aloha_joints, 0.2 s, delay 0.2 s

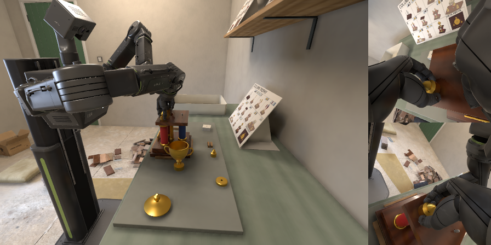R joints 105 35 -98 99 133 -69 -61, 433 -38 196, 1 -1 -100, -48 88 -2, 23, tips 12 22 105, 20 58 106, 5 57 106, -8 34 55, -18 33 50. L joints 142 12 -129 122 97 -72 132, 434 73 194, -1 -1 -100, -78 -62 2, 23, tips 13 -22 105, 20 -57 106, 5 -58 106, -8 -34 55, -18 -33 50. Torso joints 672. Base. Camera 567 -709 440, -6 93 -37, 100 6 0
[2.481, 0.216, -2.248, 2.138, 1.691, -1.249, 2.307, 0.28, 0.013, -0.022, 0.105, 0.020, -0.057, 0.106, 0.005, -0.058, 0.106, -0.008, -0.034, 0.055, -0.018, -0.033, 0.050, 1.824, 0.609, -1.703, 1.736, 2.314, -1.205, -1.068, 0.28, 0.012, 0.022, 0.105, 0.020, 0.058, 0.106, 0.005, 0.057, 0.106, -0.008, 0.034, 0.055, -0.018, 0.033, 0.050, 0.672, 0.000, 0.000, 0.000]

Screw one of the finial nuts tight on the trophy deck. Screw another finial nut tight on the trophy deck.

[2.514, 0.255, -2.270, 2.201, 1.598, -1.165, 2.216, 0.06, 0.014, -0.035, 0.101, 0.019, -0.048, 0.104, 0.005, -0.050, 0.103, -0.008, -0.034, 0.054, -0.018, -0.033, 0.048, 1.856, 0.655, -1.737, 1.808, 2.281, -1.088, -0.907, 0.06, 0.014, 0.036, 0.101, 0.019, 0.051, 0.104, 0.005, 0.049, 0.103, -0.008, 0.034, 0.053, -0.018, 0.033, 0.048, 0.672, 0.000, 0.000, 0.000]
